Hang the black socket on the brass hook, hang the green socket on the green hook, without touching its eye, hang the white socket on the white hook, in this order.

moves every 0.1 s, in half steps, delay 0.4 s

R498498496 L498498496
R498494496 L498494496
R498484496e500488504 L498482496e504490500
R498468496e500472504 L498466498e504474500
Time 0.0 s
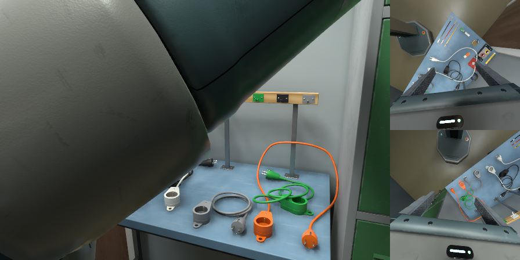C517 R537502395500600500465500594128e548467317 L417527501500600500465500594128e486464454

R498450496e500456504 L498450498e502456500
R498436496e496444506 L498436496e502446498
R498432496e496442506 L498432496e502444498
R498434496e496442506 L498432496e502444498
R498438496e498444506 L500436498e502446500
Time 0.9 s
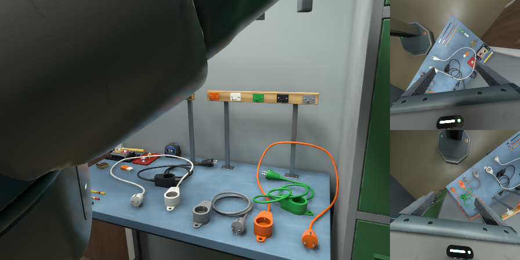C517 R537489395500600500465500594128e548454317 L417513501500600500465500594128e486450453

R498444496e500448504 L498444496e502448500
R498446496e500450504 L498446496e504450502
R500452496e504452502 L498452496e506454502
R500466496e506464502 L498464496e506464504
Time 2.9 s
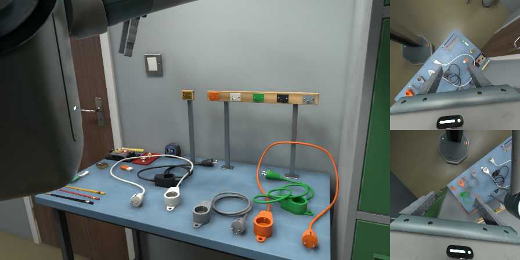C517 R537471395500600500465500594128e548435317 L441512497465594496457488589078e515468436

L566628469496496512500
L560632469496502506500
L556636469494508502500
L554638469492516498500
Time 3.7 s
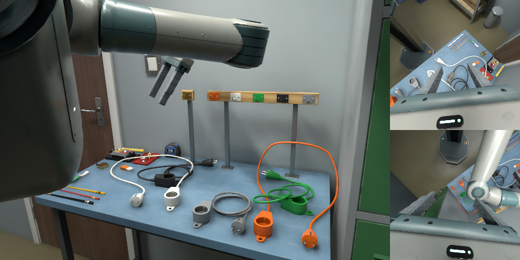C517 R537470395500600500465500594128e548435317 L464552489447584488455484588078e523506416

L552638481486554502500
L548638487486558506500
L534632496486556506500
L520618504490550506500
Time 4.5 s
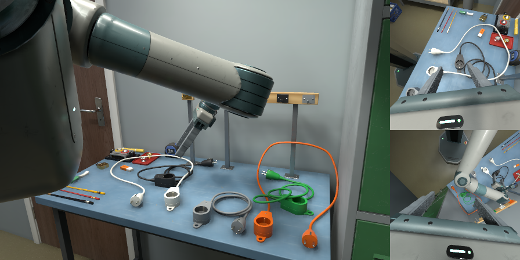C517 R537470395500600500465500594128e548435317 L479596484442581504504498600078e519530397

hold
hold
hold
hold
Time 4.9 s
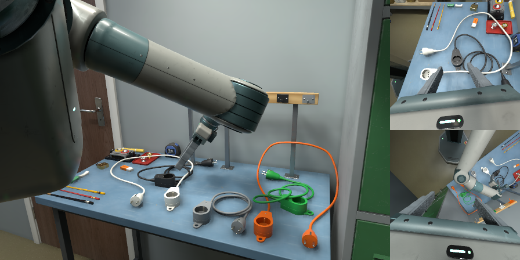C517 R537470395500600500465500594128e548435317 L479604486442581509515500599078e517535396

hold
L498496498
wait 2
L490508500500500500488
L482520504
L468540510
L460556517500502500500
L454564517
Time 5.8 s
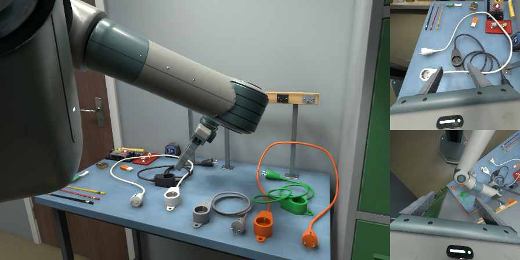C517 R537470395500600500465500594128e548435317 L478604486442581509516500599078e517535396

L454562513
L458554509500500500500
L466542504
L476530502
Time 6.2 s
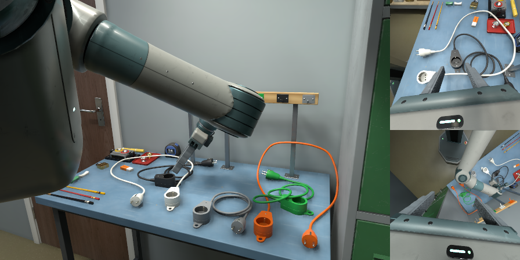C517 R537470395500600500465500594128e548435317 L474611488442581509516500599066e514540399

L482518500500500500460
L490510500500500500460
L494504498500500500460
L496504498500500500490
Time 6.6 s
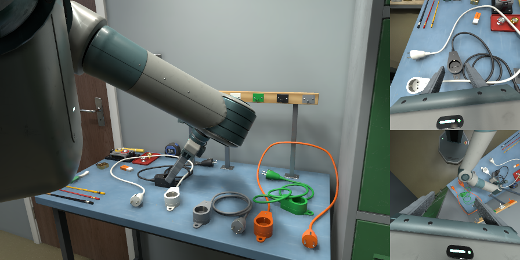C517 R537470395500600500465500594128e548435317 L468620490442581509516500599066e510545401

L496504498500500500490
L498504498500500500490
hold
hold
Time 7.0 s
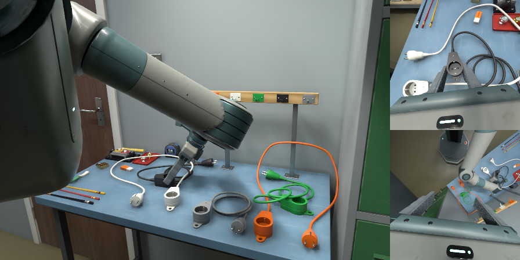C517 R537470394500600500465500594128e548435317 L466621490442581509516500599049e510545402

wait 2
L484494498
L472480500502500500500
L462446500506496496500e516476498
L464410500512492492500
L476390500522480482500
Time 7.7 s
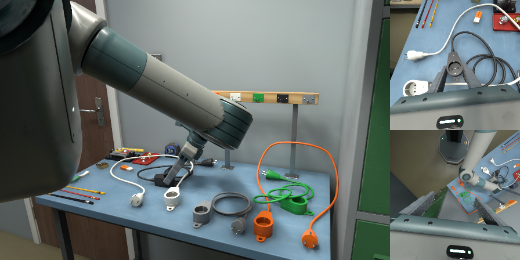C517 R537470394500600500465500594128e548435317 L466621490442581509516501599049e510545402

L490388500532470472500
L502398502538462464500
L508406504539458459500
L510414506539456455500
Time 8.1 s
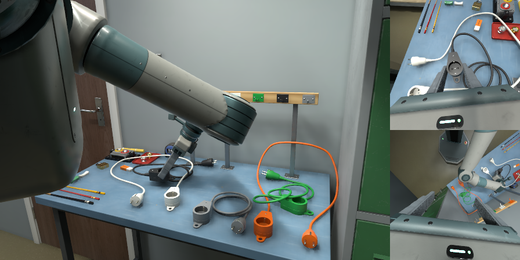C517 R537470395500600500465500594128e548435317 L461611491445583511512495599049e513540401

L510418508535454454500
L512420510533454452500
L514422512529452452500
L516422514527452450500
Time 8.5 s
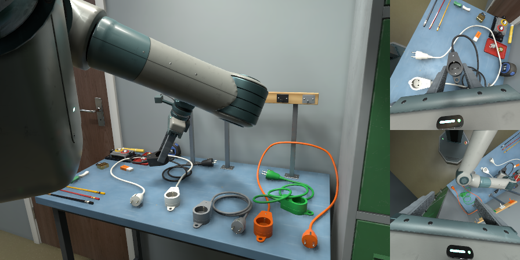C517 R537470395500600500465500594128e548435317 L462596491461590519487474596049e519530400

L516422516523452450500
L518422518519454448500
L520420522517454446500
L524418528513454444500
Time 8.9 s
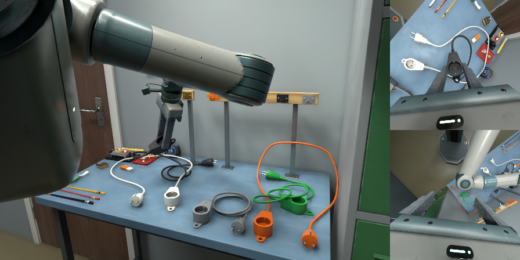C517 R537470395500600500465500594128e548435317 L465583494481594528455466583049e522519403

L526416534511454444500
L531418542507456448500
L531426548505462454500
L527440546504474466500
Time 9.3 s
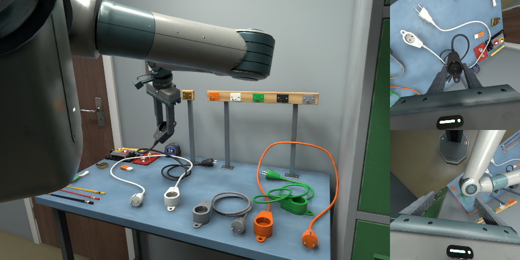C517 R537470395500600500465500594128e548435317 L468571497501594535427476564049e524506411

L520458536
L510474522
hold
hold
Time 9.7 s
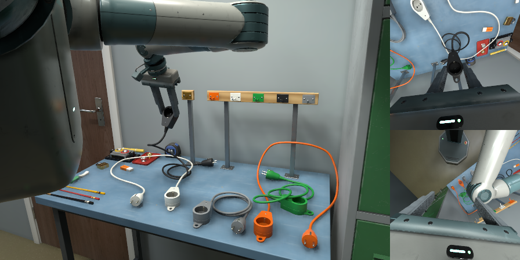C517 R537470395500600500465500594128e548435317 L473560505517590540411496546049e523491421

hold
hold
L506490510502498498500
L514484522502496498500
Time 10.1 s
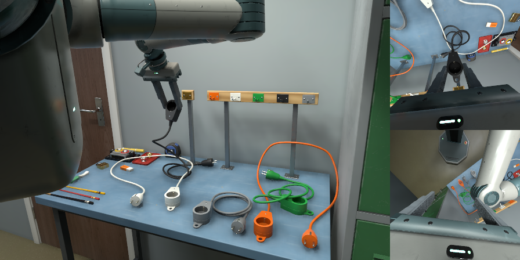C517 R537470395500600500465500594128e548435317 L475557508519589541410499544049e523488423

L520480534500496496500
L520480536500496498500
L516488528502496498500
L510494520
L506500512
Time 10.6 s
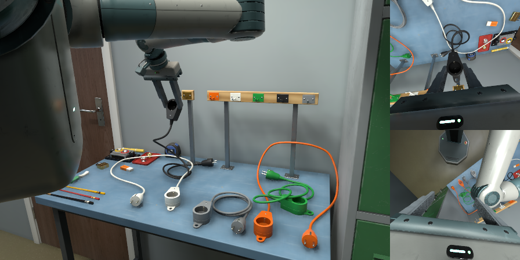C517 R537470395500600500465500594128e548435317 L476556510519589541410500543049e522487424

L504502508
L504504508
L504504508
L504508510506500496500
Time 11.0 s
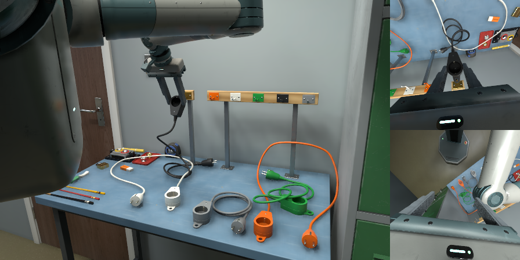C517 R537470395500600500465500594128e548435317 L479555515519589542409501541049e522486425

L504508512512500494500
L506512514522500490500
L506512516528500488500
L508512518534500486500
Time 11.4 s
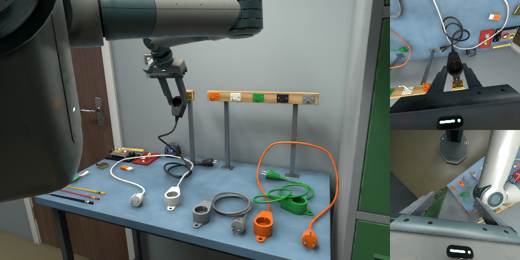C517 R537470395500600500465500594128e548435317 L480556517519589542409501541049e522487426

L508510522536500484500
L510506526536500484500
L510504528532500486500
L508502524524500490500
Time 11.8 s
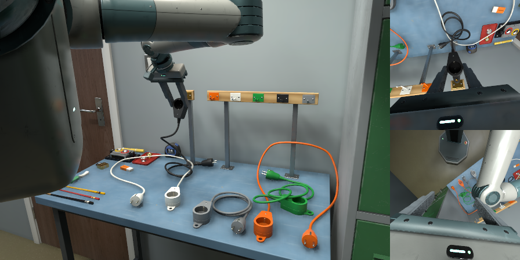C517 R537470395500600500465500594128e548435317 L481559520525581553409501541049e522493424

L506502516516500494500
L504500508510500496500
hold
hold
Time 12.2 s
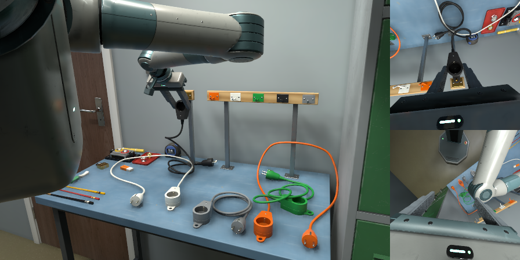C517 R537470395500600500465500594128e548435317 L483560524531569565409501541049e522503421

hold
L498496498
hold
L498496498500500500540
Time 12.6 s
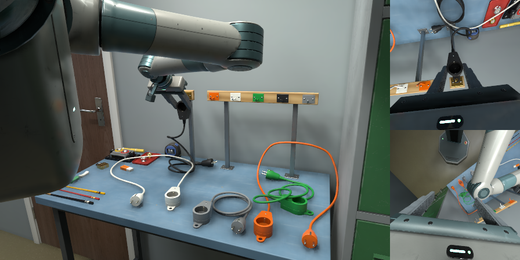C517 R537470395500600500465500594128e548435317 L484561526532565569409501542049e522505421

L498496498500500500540
L500496498500500500540
L498498496500500500516
hold
hold
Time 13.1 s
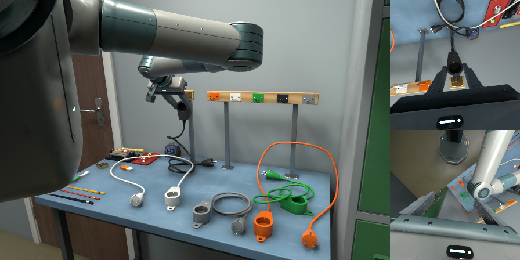C517 R537470395500600500465500594128e548435317 L484561526532565568409501542082e522505421

hold
hold
hold
L496494482
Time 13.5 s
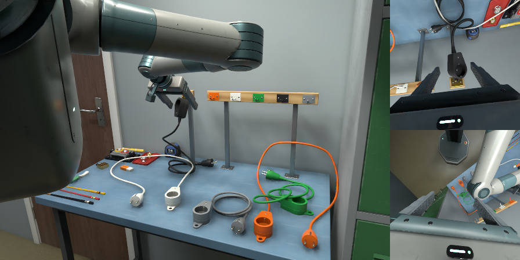C517 R537470395500600500465500594128e548435317 L484561526532566568409501542098e522505421

L494492462
L503494426
L517498396500502502500
L533508384500510510500
L541518387498522520500
L537526412496538532500
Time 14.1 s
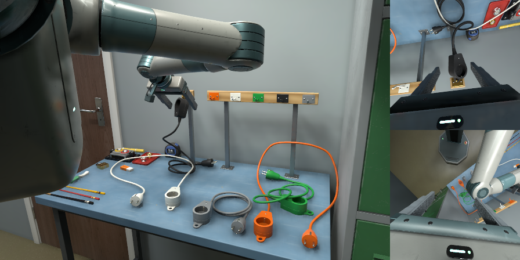C517 R537470395500600500465500594128e548435317 L483560521532565568409501541098e523505418

L529530434493550542480
L519534454491558546500
L516534466491564544500
L516532472493568542500
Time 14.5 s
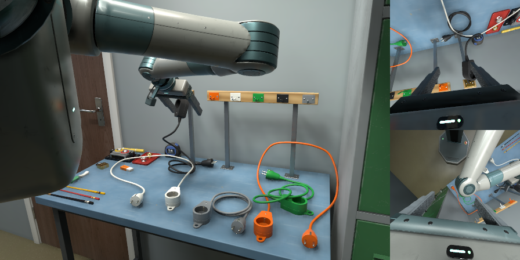C517 R537470394500600500465500594128e548435317 L489562504533569565414493550098e526507401

L522530474497572542500
L530528474501574540500
L536526474505578540500
L540526473508580536500
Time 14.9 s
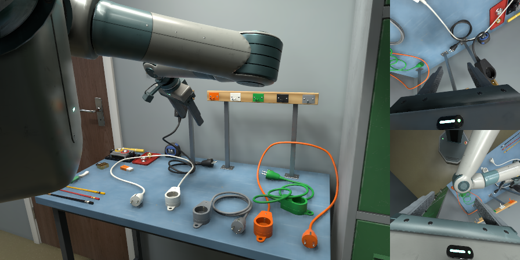C517 R537470395500600500465500594128e548435317 L492568498533580550439477576078e525513399

L542524475510582534500
L544524477512584532500
L546522481514586530500
L548522481516586528500
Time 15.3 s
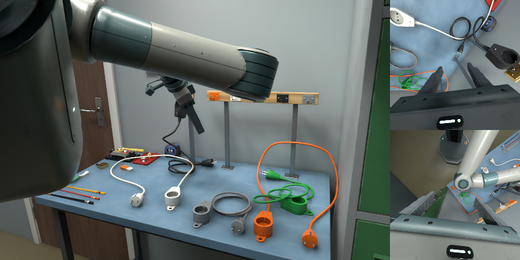C517 R537470395500600500465500594128e548435317 L499573493533587536488466593078e522521399

L550522481518586526500
L552520481518586526500
L554518481520588524500
L554518481520588522500
